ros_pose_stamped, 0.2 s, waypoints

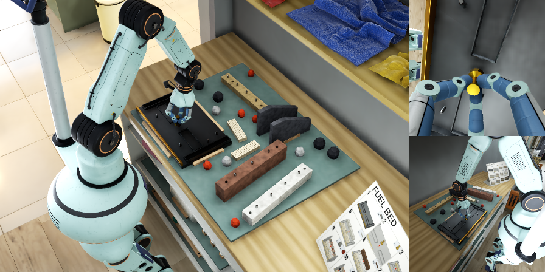R 342 142 65, -20 6 -98, 95 -25 -20, 5, tips 0 -15 145, 10 2 146, -5 2 145. Base. Camera -273 -1142 1436, 34 61 -72, 85 -53 -5
pose: {position: {x: 0.3422, y: 0.1420, z: 0.0652}, orientation: {x: -0.789, y: -0.605, z: 0.061, w: 0.082}}
gripper: {position: 0.0049}
thumb: {thumb_x: 0.0000, thumb_y: -0.0151, thumb_z: 0.1450}
index: {index_x: 0.0104, index_y: 0.0024, index_z: 0.1455}
middle: {middle_x: -0.0054, middle_y: 0.0015, middle_z: 0.1452}
base: {forward: 0.0000, left: 0.0000, turn_left: 0.000}

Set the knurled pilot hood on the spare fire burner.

pose: {position: {x: 0.3426, y: 0.1388, z: 0.0567}, orientation: {x: -0.791, y: -0.607, z: 0.047, w: 0.061}}
gripper: {position: 0.0131}
thumb: {thumb_x: 0.0000, thumb_y: 0.0052, thumb_z: 0.1332}
index: {index_x: -0.0173, index_y: -0.0105, index_z: 0.1243}
middle: {middle_x: 0.0200, middle_y: -0.0112, middle_z: 0.1239}
base: {forward: 0.0002, left: -0.0004, turn_left: 0.000}
